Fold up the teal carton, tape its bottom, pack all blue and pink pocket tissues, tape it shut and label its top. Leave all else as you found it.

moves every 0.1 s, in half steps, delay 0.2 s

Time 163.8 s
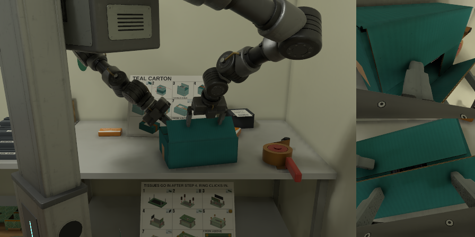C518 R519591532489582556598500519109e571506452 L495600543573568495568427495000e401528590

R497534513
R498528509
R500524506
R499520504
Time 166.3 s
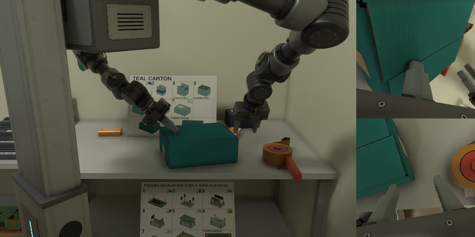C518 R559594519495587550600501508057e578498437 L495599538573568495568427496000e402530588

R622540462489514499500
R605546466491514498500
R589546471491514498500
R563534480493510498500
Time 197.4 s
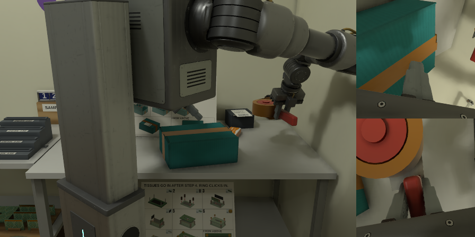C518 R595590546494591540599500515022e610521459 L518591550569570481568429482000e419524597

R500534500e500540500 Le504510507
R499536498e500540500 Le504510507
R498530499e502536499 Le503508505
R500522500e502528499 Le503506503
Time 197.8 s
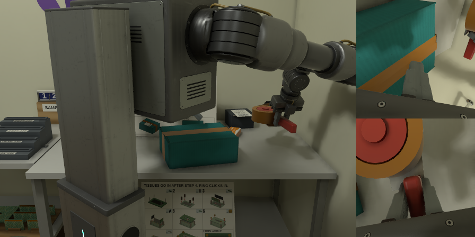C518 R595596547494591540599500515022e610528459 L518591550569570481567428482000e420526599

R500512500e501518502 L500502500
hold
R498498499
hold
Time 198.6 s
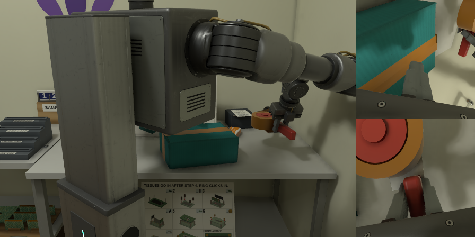C518 R595603546494591541599500515022e611534459 L518591550569570481568428482000e420528600

R576532592
R567550574 L499500502
R553564544
R539570523
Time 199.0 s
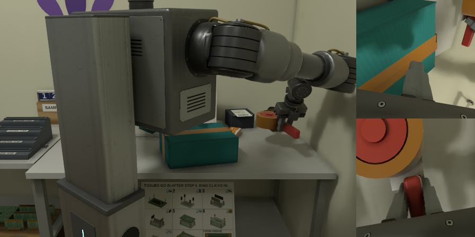C518 R604606558493591540599501516022e605533470 L518591550569570481568429482000e420528600

R522568507
R509564504499500498536
R501540502
R499516502
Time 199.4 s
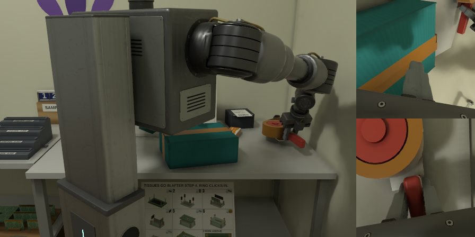C518 R612620564493591540599500515022e596538481 L518591550569570481568429482000e420528600

hold
hold
hold
hold
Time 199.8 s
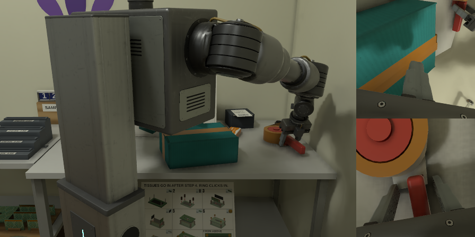C518 R612625564494591540599500515058e592540484 L518591550569570481567428482000e420528600

R498500501
hold
hold
hold
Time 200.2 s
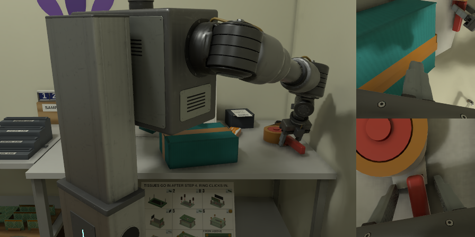C518 R612625564494591540599500515058e592540483 L518591550569570481568428482000e420528600

R494454500 L542492535499482498530
R485408498500500500460 L585484571501466498500
R472376489500500500460 L612480595501452498500
R456388474501500502460 L609488594501448498500e593484499
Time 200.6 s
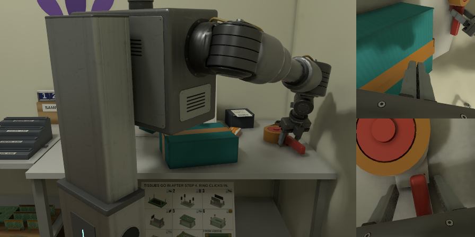C518 R611620564494591540599500515058e594539482 L523590554571569485568428487009e421528600

R437392463501498502460 L609496600504440499500
R420398453501496502463 L603504603504436499500
R409404443 L597512603506428498500
R403410436500496500500e529446461 L589520603509422496500
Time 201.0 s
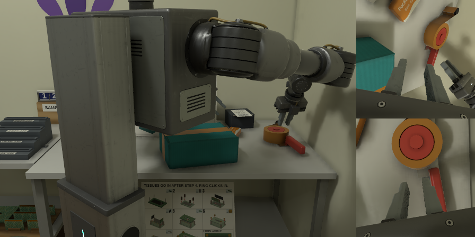C518 R602598559494591541599500516015e605530472 L544588573572569512568427510030e439525599

R398410435e525422469 L579520595514416492500e643526444
R400412433501496502500e517404477 L566516586519416485500e637538429
R398414434e507394486 L551508569523418476500
R405420436499496502500e500404492 L536504559527422468500
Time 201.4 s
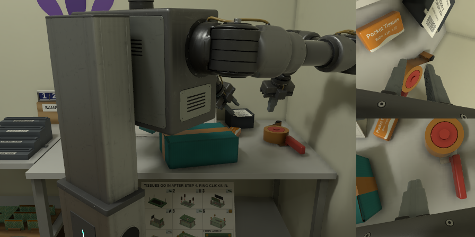C518 R586582549494591542598499518000e611520464 L559592590560566545556425535030e464528592

R433446457e496438499 L523506548526432466500
R470476481 L514510540526444466500
L511526534522460472500
L510540532517472477500
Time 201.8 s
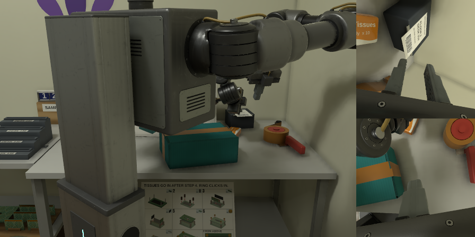C518 R568567537492590542598499519000e611503462 L568593603536544582515410542030e484539578

L507554533
L505558528505494495500
L503542518
hold
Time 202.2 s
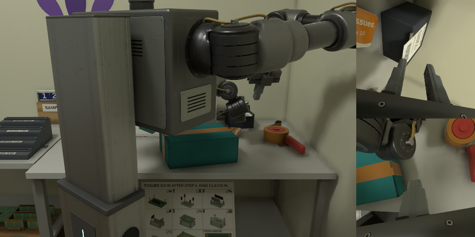C518 R568567537492591541598500520000e611502462 L570601610527532591496406534030e492544569

hold
hold
hold
L499500502
hold
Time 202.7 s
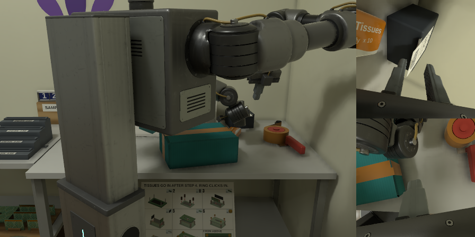C518 R568567537492591541598500520000e611502462 L570605611526532591496406534030e494546566

L504506514
L506514523
L508518531
L509518529
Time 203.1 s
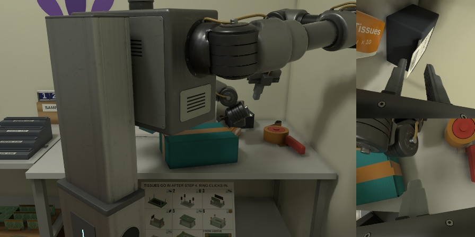C518 R568567537492591541598500520000e611502462 L571606613526532591496406534030e494546565

L506512517
hold
L500500500
L500498500500502500470
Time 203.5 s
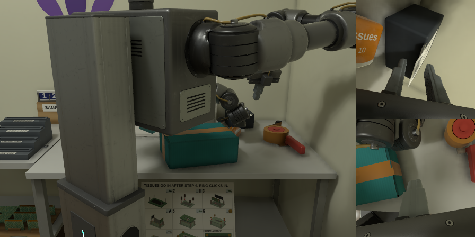C518 R568567537492591541598500520000e611502462 L572609618526531591496406534030e496547562

hold
hold
hold
hold
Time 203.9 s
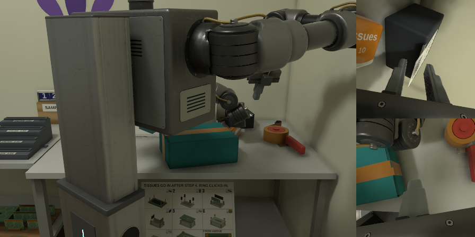C518 R568567537492591541598500520000e611502462 L572608618527532591496406534022e496547563

hold
L500514500496500501500
hold
hold
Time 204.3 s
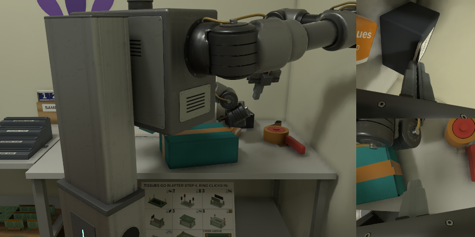C518 R568567537492591541598500520000e611502462 L572606618527529592496405532001e496547562

hold
L499512498
L499496496e500488506
L500476494
L501456489
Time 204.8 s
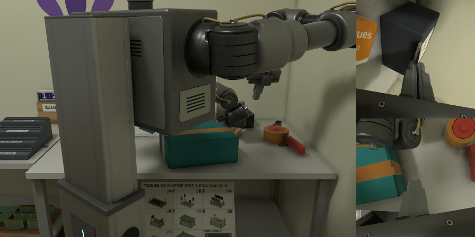C518 R568567537492591541598500520000e611502462 L572607618527529592496405532001e496547562

L500436485
L500426484
L502428485
L502454491
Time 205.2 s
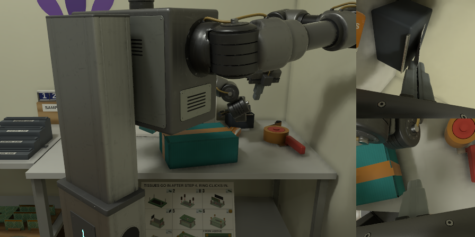C518 R568567537492591541598500520000e611502462 L572599616527532591496406534000e494541567

L500480500
L500496500
hold
hold
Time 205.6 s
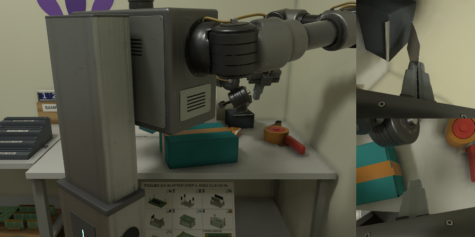C518 R568567537492591541598500520000e611502462 L572590614527532591496406534000e493538570

R488502503 L483476484497522503500e464468544
R475506508 L466452465493544504500e423434586
R466506513 L445430454491558506500e394402608
R460506514 L429434442491562506500e388378593
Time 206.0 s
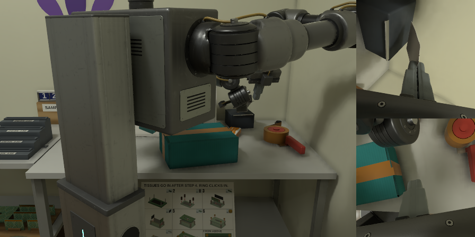C518 R568567537492591541598500520000e611502462 L572589613530533590498406535000e491536572

R460508514 L419438428493566506500e383350574
R464510512 L412456424493564506500e375362559
R466508513e483496529 L409470429493558504500e364416550
R466508513e480484528 L403482436494552502500e337490549
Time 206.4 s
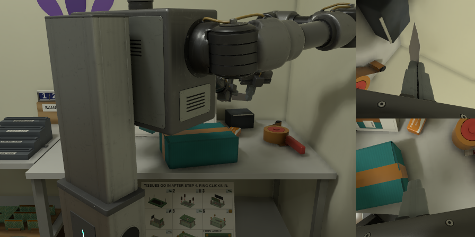C518 R560569540492591541598500520000e608503468 L560576602562538569516408536000e470514591

R463508516e478480528 L393486437496552499500e306554542
R459508517e477490531 L381494438497550497500e287596524
R458508515e476500533 L375498440500546494500e282596497
R458508515e474502536 L370508439502544493500e302570477
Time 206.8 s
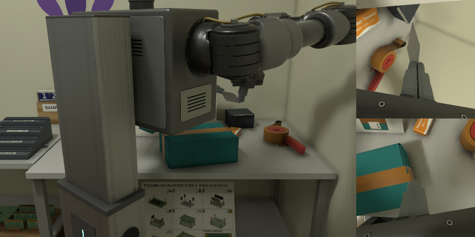C518 R554571543492591541598500520000e604500474 L542572588581542541531410531000e441507600

R458510513 L371518434502542493500e323544461
R458512515 L378528428500542492500e340538449
R458512515 L396536420500542492500
R459510517 L420544415502542491500
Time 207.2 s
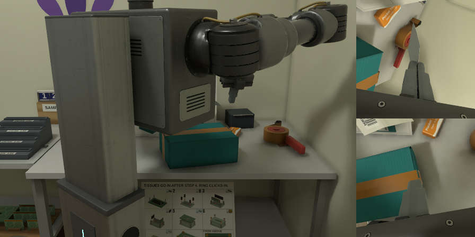C518 R546572546492591541598500520000e599501481 L517573577590540516536409521000e403521597

R459510517 L448554419502538491500
R461510516 L471562427500532492500
R458510515500498500500 L488566447500522494500e509550494
R458512515 L492568463499516496500
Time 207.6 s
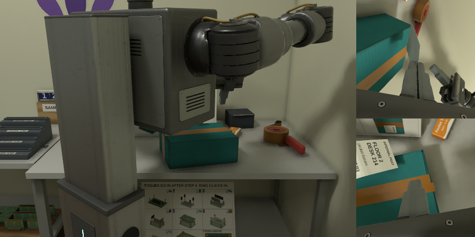C518 R537574549492591541598500520000e593502488 L500581561593535492535407511000e385528590

R456510515 L487566481
R450520515 L483554490
R433548513 L489534497
R421576508
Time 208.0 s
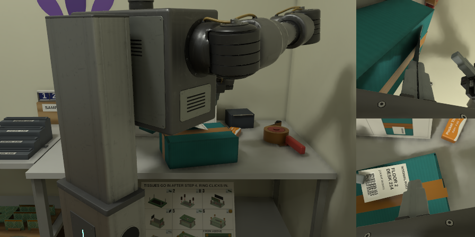C518 R529577552491591541598500521000e587503494 L498594553593532481533406507000e387536589

R423586506
R437582504 L500502500501500502500
R457574503
R473560501 L500500500501500502512
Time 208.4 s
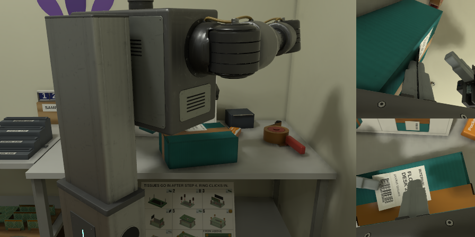C518 R515589554491591541598500521000e576512502 L497598553593531481533406507000e387539588

R488534501
L500498500
L498502499
L490500501
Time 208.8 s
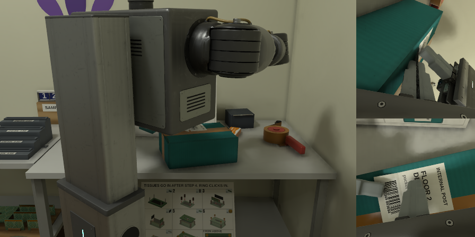C518 R509600555492591541598500520000e570521505 L497597553593531481533406507008e387538588

L472490505
L453482508
L443474513
R498506501 L447460512500500500528
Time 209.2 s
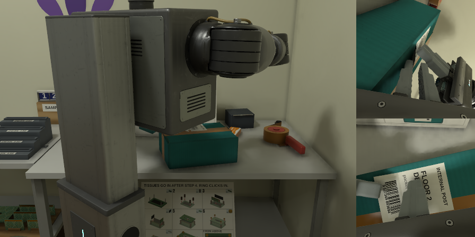C518 R509600555491591541598500520000e570521505 L496597553593532481533406507012e385537588

R498496501 L455436512
R498490501500500500540 L463412510
R500490500500500500540 L465398509
R499498498500500500540 L470410504
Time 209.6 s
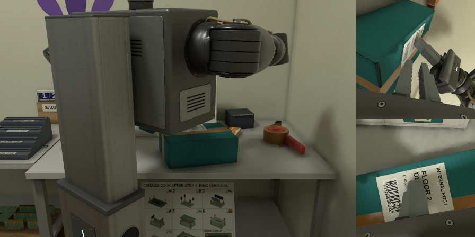C518 R509600555492591541598499520000e570520505 L486591555593532481534406507012e372528582

R501512498501500502538 L482446501
R502520499
hold
R503508503
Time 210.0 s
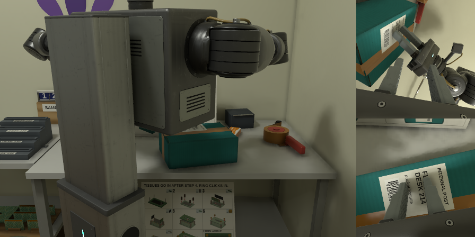C518 R509599554492591541598500521033e570520505 L479572556593532481534406507040e360519572

R502498501
R502490501500500500540
R502490501500500500500
hold
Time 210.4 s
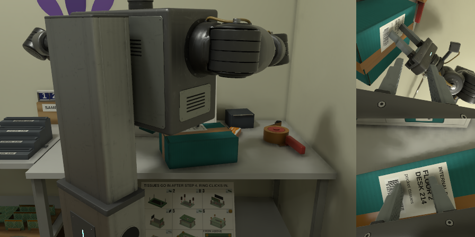C518 R509600554491591541598500520042e570521505 L479572556593532481534406507040e360519572

hold
hold
hold
R500504500
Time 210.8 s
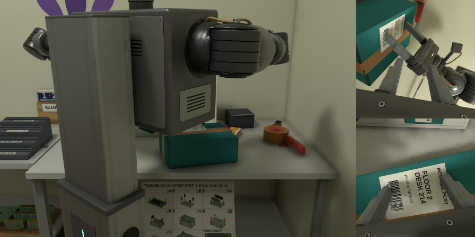C518 R509598555491591541598500520082e570520505 L479572556593532481534406507040e360519572

R500514500
R500520500
hold
R501498498
